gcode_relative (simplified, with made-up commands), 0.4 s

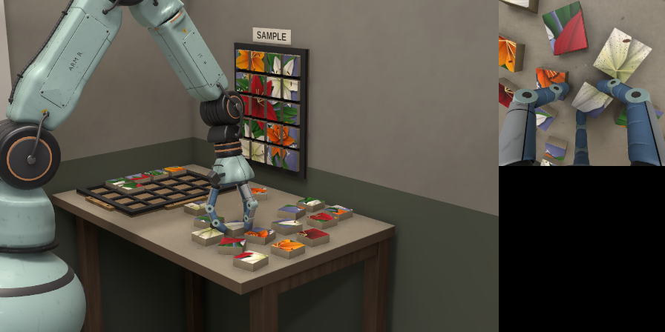R 384 -125 25, -2 -22 -97, 7 97 -22, 51, tips 0 -31 146, 31 16 146, -31 17 146. Base. Camera -568 -1231 542, 64 72 -26, 75 -67 -1

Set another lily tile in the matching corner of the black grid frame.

G91 G1 X-1.3 Y8.3 Z22.4 A0.0 B-0.8 C-1.2 S34.7
M100 (thumb) 0.0 1.3 -0.4
M100 (index) -1.0 -0.5 -0.1
M100 (middle) 1.0 -0.7 -0.1
